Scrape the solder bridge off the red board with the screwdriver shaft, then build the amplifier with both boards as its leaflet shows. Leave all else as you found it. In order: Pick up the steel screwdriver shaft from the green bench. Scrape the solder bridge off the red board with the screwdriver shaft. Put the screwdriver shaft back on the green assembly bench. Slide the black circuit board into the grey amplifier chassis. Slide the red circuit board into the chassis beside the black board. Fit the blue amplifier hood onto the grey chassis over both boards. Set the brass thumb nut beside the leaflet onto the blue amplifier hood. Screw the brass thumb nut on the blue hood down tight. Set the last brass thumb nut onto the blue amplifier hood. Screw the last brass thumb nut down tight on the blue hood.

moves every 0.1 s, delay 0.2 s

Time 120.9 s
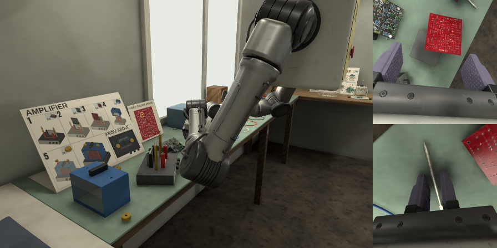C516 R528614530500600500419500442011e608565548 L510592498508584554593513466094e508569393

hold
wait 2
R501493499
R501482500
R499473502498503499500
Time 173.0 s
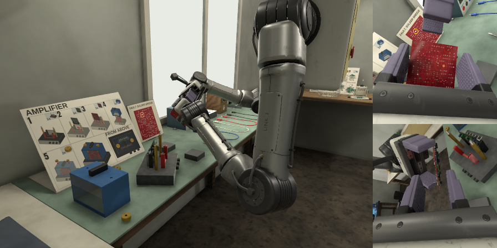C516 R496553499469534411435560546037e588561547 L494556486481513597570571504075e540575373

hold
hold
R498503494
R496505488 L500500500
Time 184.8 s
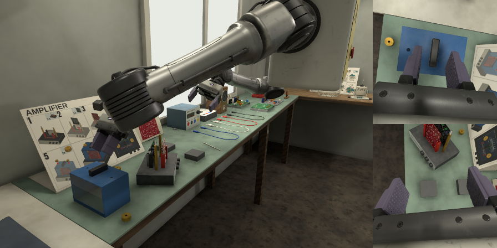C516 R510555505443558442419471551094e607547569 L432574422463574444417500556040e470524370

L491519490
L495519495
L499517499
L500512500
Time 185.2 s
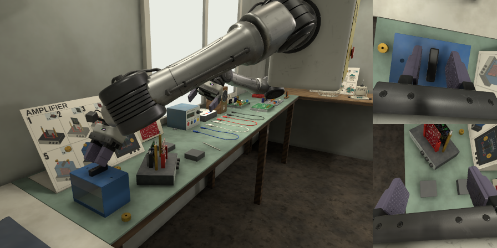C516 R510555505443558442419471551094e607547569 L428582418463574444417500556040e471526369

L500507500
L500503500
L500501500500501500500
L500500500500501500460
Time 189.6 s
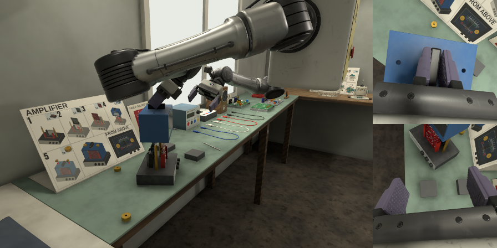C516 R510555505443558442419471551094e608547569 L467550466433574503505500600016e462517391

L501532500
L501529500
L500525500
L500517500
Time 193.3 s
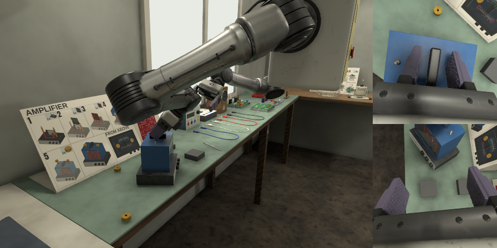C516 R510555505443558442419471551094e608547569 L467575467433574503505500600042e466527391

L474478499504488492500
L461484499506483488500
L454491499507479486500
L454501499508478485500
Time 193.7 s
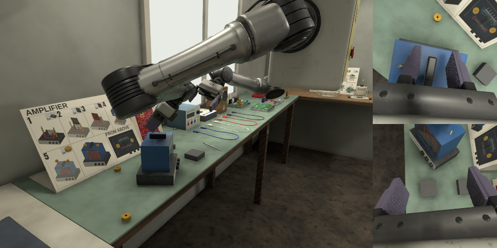C516 R510555505443558442419471551094e608547569 L457565466441581497489495599042e464522388

L458510500508478485500
L467524500508478486500
L477537500508479486500
L484547500508479486500
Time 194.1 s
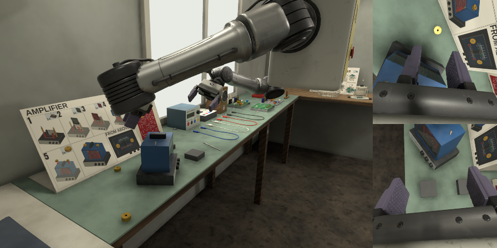C516 R510555505443558442419471551094e608547569 L440568466460591492459491591042e464522389

L487551500508478486500
L488550501508479486500
L488548501507480486500
L491539501506484489500
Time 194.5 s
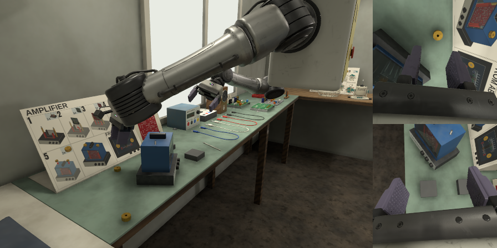C516 R510555505443558442419471551094e608547569 L432590467487599495428494569042e468531394

L495527501504489493500
L497515500502494497500
L499506500501498499500
L500501500
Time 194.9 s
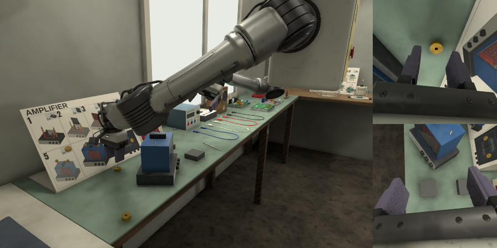C516 R510555505443558442419471551094e608547569 L429602467500600500416500555042e471536400

hold
hold
L501505502
L502514506
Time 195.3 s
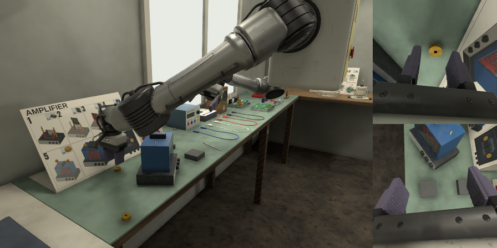C516 R510555505443558442419471551094e608547569 L429603467500600500416500554042e471536400

L502520508
L502521507
L501517504
L500512501
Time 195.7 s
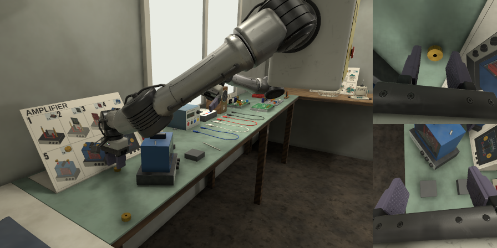C516 R511555505443558442419471551094e608547569 L430610470500600500416500554042e473539405

L500506500
hold
hold
L500500500500500500460
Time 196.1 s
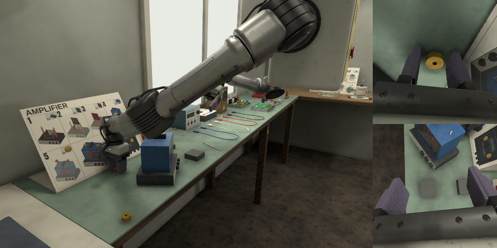C516 R510555505443558442419471551094e608547569 L430613470500600500416500554042e474540406

L500500500500500500460
L500500500500500500460
hold
L500500500500500500467
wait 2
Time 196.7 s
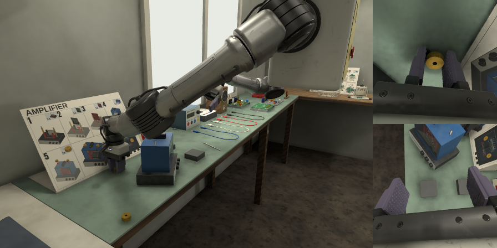C516 R510555505443558442419471551094e608547569 L430613470500600500416500554025e474540406

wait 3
L501488500500499500500
L502475501500495500500
L505463502500484500500e491488485
L511456503500472500500
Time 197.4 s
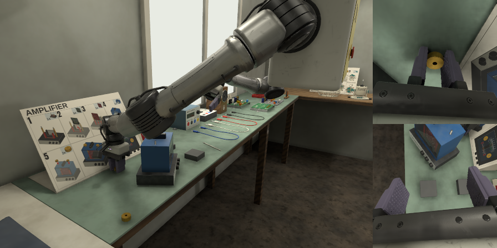C516 R511555505443558442419471551094e608547569 L430608470500600500414500551024e473539404

L515453504500465500500
L516453504500463499500
L516453504500462499500
L516454504500462499500
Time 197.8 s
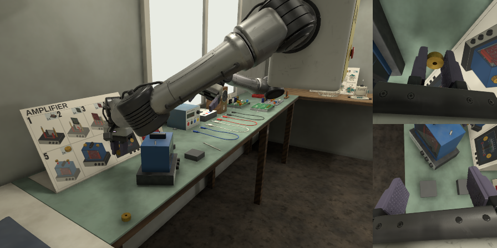C516 R510555505443558441419471551094e607547569 L435591471499600500401499513024e470535397

L521461505500462499500
L528470507500462499500
L537483510500462500500
L543492512500462500500e506510505
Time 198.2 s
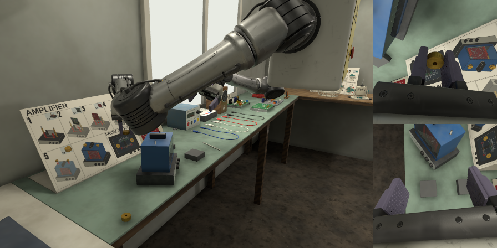C516 R510555505443558442419471551094e607547569 L443573473500600500409500458024e470535396

L547497512500463499500e501502504
L545498512500464499500e500500506
L535498509500472499500e500500506
L525499507500481499500e499498505
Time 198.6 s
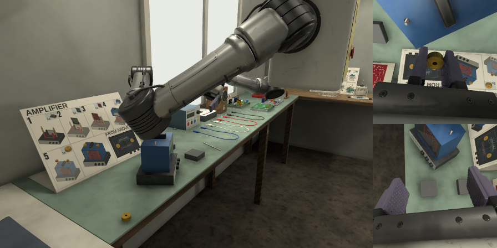C516 R511555505443558442419471551094e607547569 L462569478500600500445500416024e472537398

L513499503500490500500e498497503
hold
hold
L499500500
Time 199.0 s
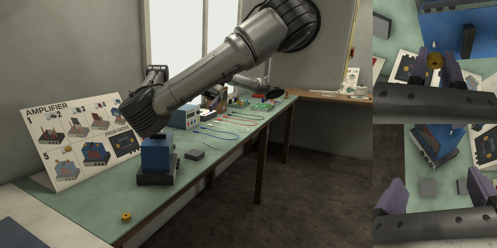C516 R510555505443558442419471551094e607547569 L471569480500600500467500405024e471537399

hold
hold
L500505500
L500509500
L500513501
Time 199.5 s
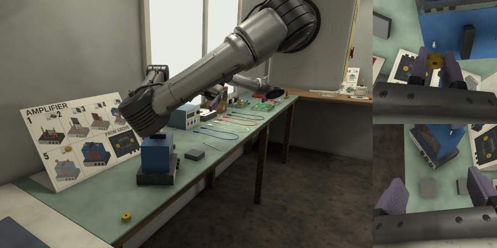C516 R510555505443558442419471551094e608547569 L471570480500600500467500406024e471537399

L500514501
L500511501
L500507500
L500506500
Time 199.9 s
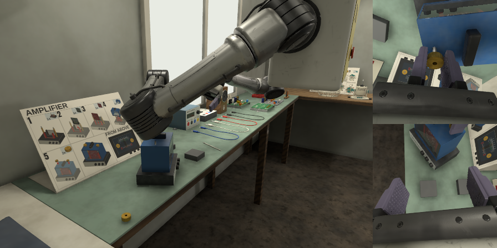C516 R510555505443558442419471551094e607547569 L471575480500600500467500406024e473539399

L500507500
L500506500
L500504500
hold
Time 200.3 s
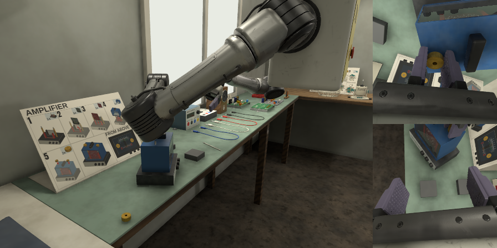C516 R511555505443558442419471551094e607547569 L471577480500600500467500406024e473540399

L500502500500502500500
L500502500500512500500
L500502500500525500500
L500502500500540500500
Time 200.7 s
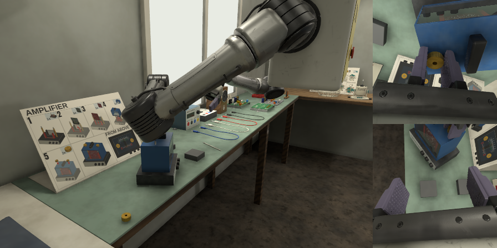C516 R510555505443558442419471551094e608547569 L471577480500600500456500410024e473539399

L500502500500550500500
L500502500500554500500
L500502500500556500500
L500502500500556500500e491484501
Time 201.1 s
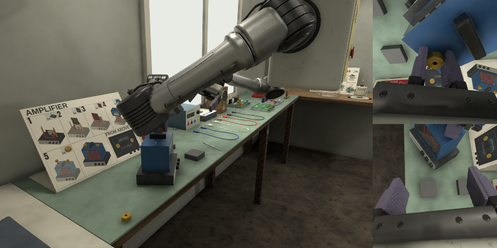C516 R510555505443558442419471551094e608547569 L471577480500600500412500453024e470534399

L500502500500556500500
L500502500500556500500
L500502500500556500500
L500502500500555500500
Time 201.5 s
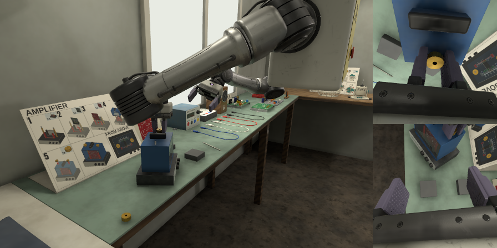C516 R510555505443558442419471551094e608547569 L471577480500600500406500534024e466528399

L500502500500555501500
L500502500500556500500
L500502500500556500500
L500502500500556500500e495487502
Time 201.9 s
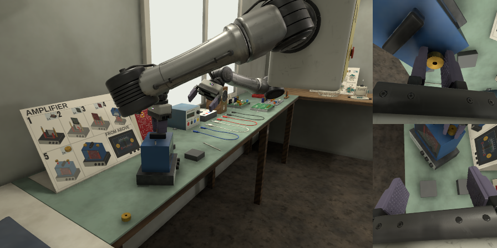C516 R510555505443558442419471551094e608547569 L471577480500600500471500596024e464523399

L500502500500556500500
L500502500500556500500
L500502500500555501500
L500502500500555500500
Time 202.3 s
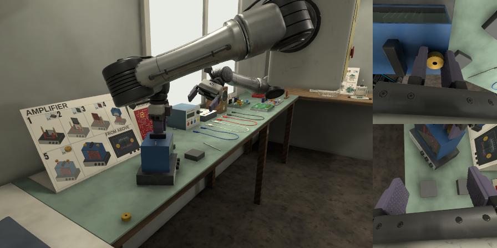C516 R510555505443558442419471551094e608547569 L471577480500600500550500586024e462518400

L500502500500554500500
L500502500500546500500
L500502500500535500500
L500502500500519500500
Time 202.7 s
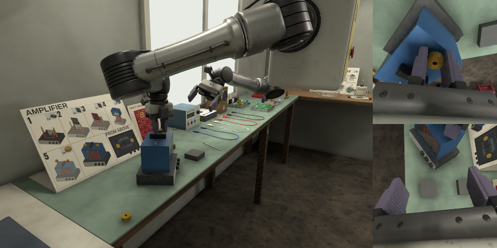C516 R510555505443558442419471551094e608547569 L471578480500600500593500538024e461515401

hold
hold
L500500500
hold
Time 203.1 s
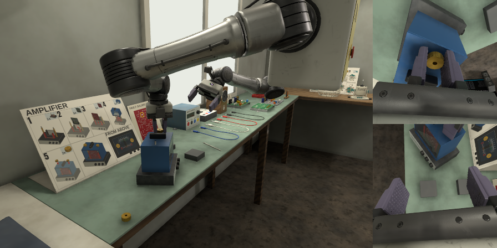C516 R510555505443558442419471551094e608547569 L471578480500600500598500522024e461514401

hold
hold
L500500500500500500510
L500500500500500500509
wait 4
L500500500500499500500
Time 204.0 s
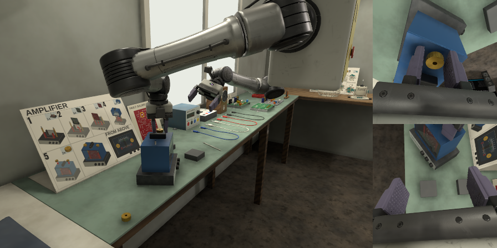C516 R510555505443558442419471551094e608547569 L471578480500600500598500522033e461514401

L500501500500490500500
L500502500500477500500
L500502500500463500500
L500501500500451500500
L500500500500445500500
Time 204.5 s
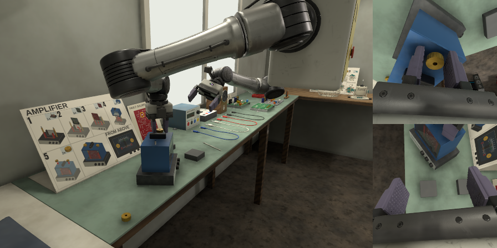C516 R510555505443558442419471551094e608547569 L471578480500600500590500544033e461516401

L500500500500444500500
L500500500500444500500
L500500500500443500500
L500500500500443500500
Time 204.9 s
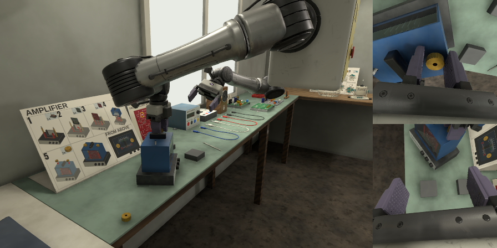C516 R510555505443558442419471551094e608547569 L471578480500600500530500595033e463521400

L500500500500444500500e504509500
L501500500500444500500
L500500500500443500500
L500501500499443500500
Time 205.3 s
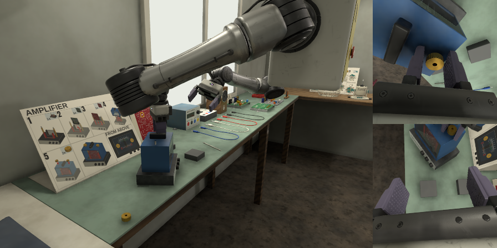C516 R510555505443558442419471551094e608547569 L471578480500600500448500585033e465526399

L500501500499444500500
L500500501500444500500
L500500500500444500500
L500500500500444500500e507512500
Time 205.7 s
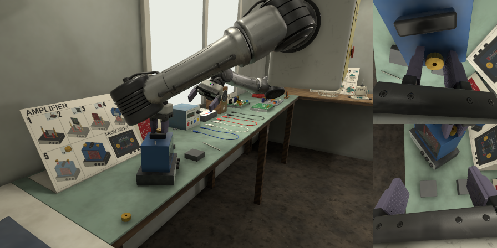C516 R510555505443558442419471551094e608547569 L471578480500600500400500507033e468532399

L500500500500443500500
L500500500500443500500
L501501500500444500500
L501500500500444500500
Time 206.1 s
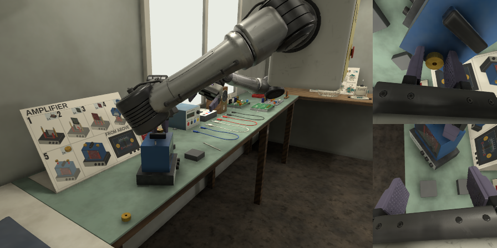C516 R510555505443558442419471551094e608547569 L471578480500600500422500438033e472538399

L500500500500444500500e510514502
L500500500500444500500
L500500500500443500500
L500500500500443500500
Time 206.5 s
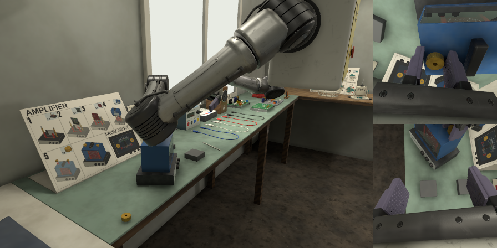C516 R510555505443558442419471551094e608547569 L471578480500600500505500400033e477544400

L500501500499444500500e514516505
L500501500499453500500e505506503
L500500500500463501467e501501500
L499499500500478501500
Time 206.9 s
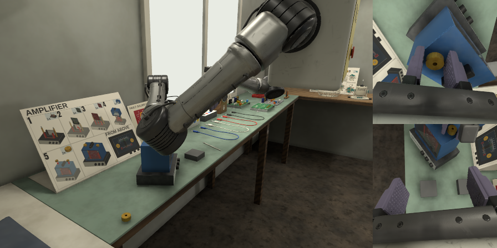C516 R511555505443558442419471551094e608547569 L471578480501600500570500429033e482550401

L500500500500492500500
hold
hold
hold
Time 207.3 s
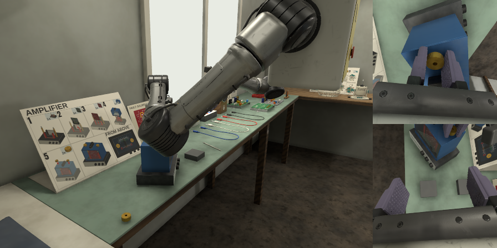C516 R510555505443558442419471551094e608547569 L471578480500600500587500450024e482550401

L500500501500501500500
L500500501500511500500
L500500501500524500500
L500500501500538500500e482478493
L500500501500549500500
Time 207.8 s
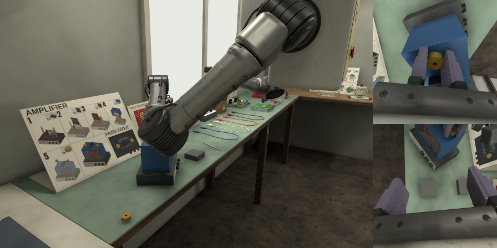C516 R510555505443558442419471551094e608547569 L471578480500600500577500436024e481549401

L500500500500555500500e483478495
L500500500500557500500
L500501500500557500500
L500501500500556500500
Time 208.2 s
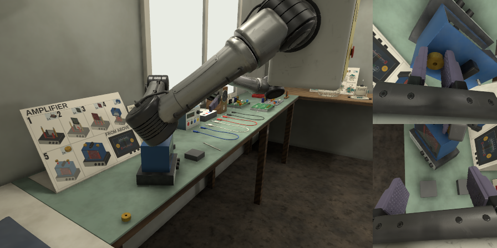C516 R510555505443558442419471551094e608547569 L471578480500600500509500400024e473539399

L500501500500556500500
L500501500500557500500
L500501500500557500500e490483500
L500501500500556500500
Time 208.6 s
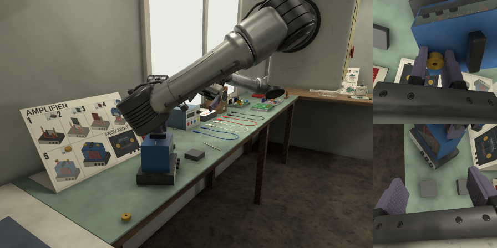C516 R510555505443558442419471551094e608547569 L471578480500600500431500428024e469533398

L500501500500557500500
L500501500500557500500e496493501
L500501500500557500500
L500501500500557500500
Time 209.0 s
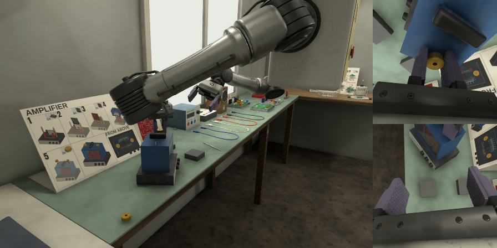C516 R510555505443558442419471551094e608547569 L471578480500600500400500504024e466528399

L500501500500556500500
L500501500500556500500
L500501500500557500500
L500501500500557500500
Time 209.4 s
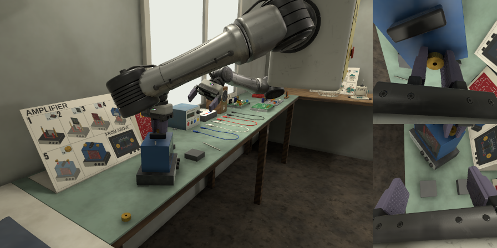C516 R510555505443558442419471551094e608547569 L471578480500600500429500570024e464523399

L500501500500557501500
L500501500500557500500
L500501500500557500500
L500501500500556500500e496488503
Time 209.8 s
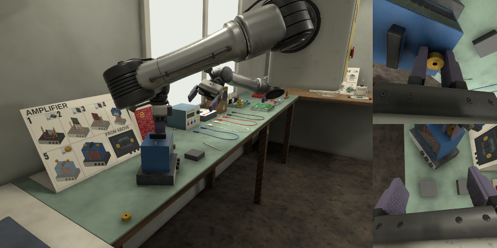C516 R510555505443558442419471551094e607547569 L471578480500600500506500600024e462519400

L500501500500556500500
L500501500500556500510
L500501501500549500509
L500501501500537500500
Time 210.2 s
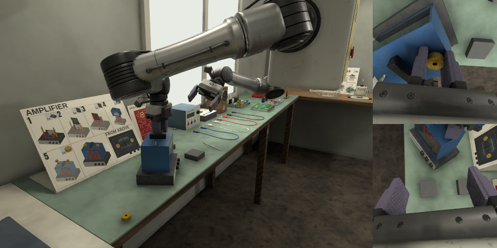C516 R510555505443558442419471551094e608547569 L471578480500600500585500553024e461514401

L500501501501522500500
hold
L500499500500502500500
hold
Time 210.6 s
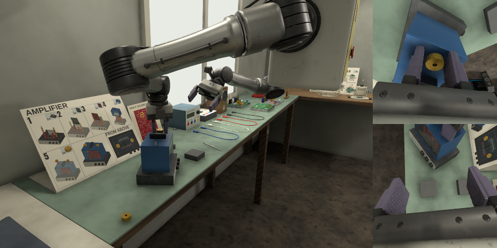C516 R510555505443558442419471551094e608547569 L471579480500600500598500519033e460513401

hold
L500500500
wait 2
L500500500500487500500
L500500500500472500500
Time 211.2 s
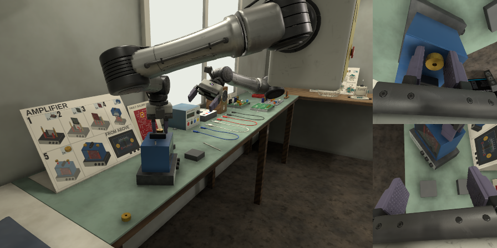C516 R510555505443558442419471551094e608547569 L471578480500600500598500519033e460513402

L500500500500458500500e501504499
L500500500500449500500
L500499500500444500500
L500500500500443500500
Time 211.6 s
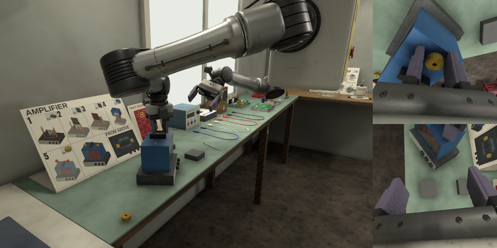C516 R510555505443558442419471551094e608547569 L471578480500600500572500569033e461515401

L500500500500443500500
L500500500500443500500
L500500500500444500500
L500500500500444500500
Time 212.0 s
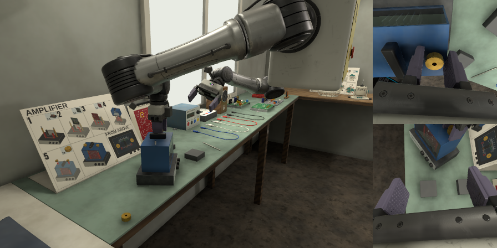C516 R510555505443558442419471551094e608547569 L471578480500600500495500600033e463520400

L500500500500443500500e504509499
L500500500500443500500
L500500500500443500500
L501500500500444500500
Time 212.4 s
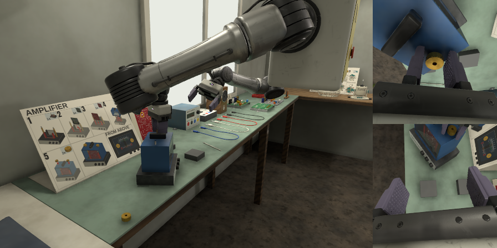C516 R510555505443558442419471551094e608547569 L471578480500600500429500570033e465525399

L500500500500444500500
L500500500500443499500
L500500500500443500500e506511500
L500500500500443500500
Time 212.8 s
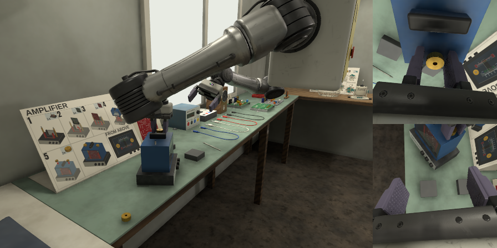C516 R510555505443558442419471551094e608547569 L471578480500600500400500493033e468531399

L500500500500444500500
L500500500500444500500
L500500500500443500500
L500500500500443500500e509513501
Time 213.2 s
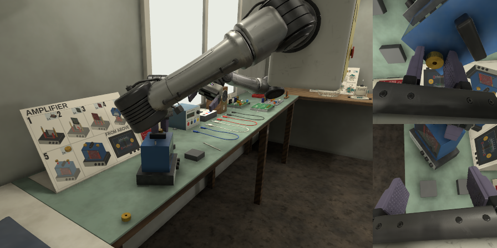C516 R510555505443558442419471551094e608547569 L471578480500600500439500421033e471536399

L500500500500444500500
L500500500500444500500
L500500500500443500500
L500500500500445500500
